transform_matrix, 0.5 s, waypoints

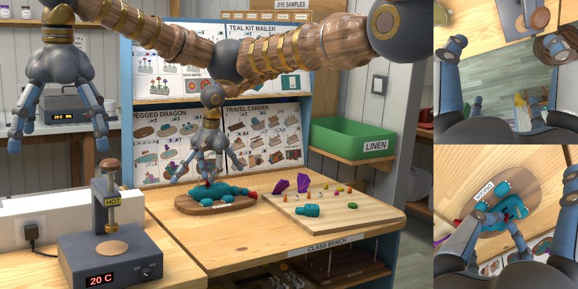R 762 -227 967, 5 -4 -100, 92 -39 6, 15, tips 0 -18 179, 137 0 165, 0 17 179, -137 0 165. L 676 449 1257, 0 0 -100, 0 -100 0, 195, tips 0 110 179, 110 0 179, 0 -110 179, -110 0 179. Base. Camera -66 1056 1490, 51 -82 -26, -84 -54 4
right matrix: 0.395 0.917 0.048 0.762 0.918 -0.394 -0.039 -0.227 -0.017 0.059 -0.998 0.967; gripper: 0.015; thumb: 0.000 -0.018 0.179; index: 0.137 0.000 0.165; middle: 0.000 0.017 0.179; ring: -0.137 0.000 0.165
left matrix: 1.000 -0.001 -0.003 0.676 -0.001 -1.000 0.001 0.449 -0.003 -0.001 -1.000 1.257; gripper: 0.195; thumb: 0.000 0.110 0.179; index: 0.110 0.000 0.179; middle: 0.000 -0.110 0.179; ring: -0.110 0.000 0.179
base: 0.000 0.000 0.000

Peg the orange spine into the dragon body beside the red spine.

right matrix: 0.466 0.884 0.035 0.703 0.885 -0.465 -0.031 -0.287 -0.011 0.046 -0.999 0.997; gripper: 0.020; thumb: 0.000 -0.020 0.179; index: 0.145 0.000 0.158; middle: 0.000 0.020 0.178; ring: -0.145 0.000 0.158
left matrix: 1.000 -0.001 -0.002 0.675 -0.001 -1.000 0.001 0.449 -0.002 -0.001 -1.000 1.257
